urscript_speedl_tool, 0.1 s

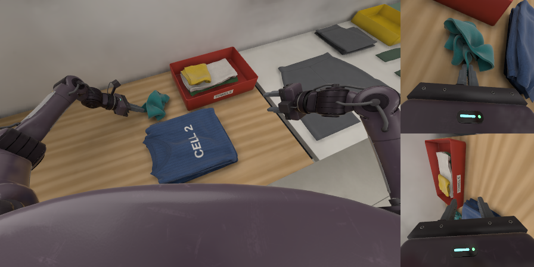R 263 477 386, -41 71 58, 41 71 -58, 50. L -292 634 468, 65 72 26, 53 -18 -83, 3. Base. Head 0 62. Camera 677, 0 89 47, 100 0 0

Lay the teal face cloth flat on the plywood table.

speedl(in_tool([-0.005, -0.001, -0.004, 0.00, 0.00, 0.00]), a=5) # right
rq_move(140) # right
speedl(in_tool([0.024, 0.013, -0.127, 0.13, -0.30, 0.27]), a=5) # left
rq_move(255) # left
set_base([0.000, 0.000, 0.00])
set_head([0.00, 0.00])
